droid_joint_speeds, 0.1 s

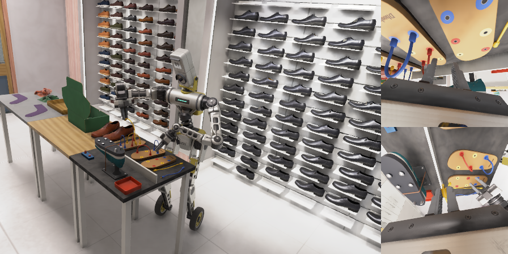R joints 82 52 -58 95 95 -99 -34, 480 -228 296, 12 29 -95, -97 22 -5, 11. L joints 45 30 -74 122 29 -69 24, 384 -24 88, 43 -47 -77, 83 54 14, 33. Torso joints 435. Base. Camera 1879 913 944, -85 -39 -36, -45 89 10

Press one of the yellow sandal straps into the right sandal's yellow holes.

[-0.32, 0.16, -0.06, 0.51, 0.32, 0.92, 0.20, 1.00, -0.05, -0.05, 0.01, 0.04, -0.21, -0.22, 0.23, 0.70, -0.007, 0.000, 0.000, 0.00]
